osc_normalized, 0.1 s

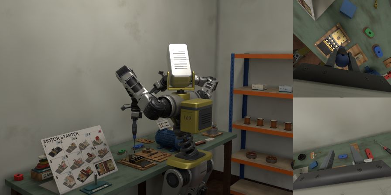R 484 -291 424, 78 0 -62, 0 -100 0, 50. L 415 -10 218, 8 7 -99, 64 -77 0, 32. Base. Camera -971 1449 717, 65 -75 -14, -75 -66 0

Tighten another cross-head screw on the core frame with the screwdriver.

[0.000, 0.000, 0.000, 0.000, 0.000, 0.000, 0.08, 0.000, 0.000, 0.000, 0.000, 0.000, 0.000, 0.59, 0.000, 0.000, 0.000]
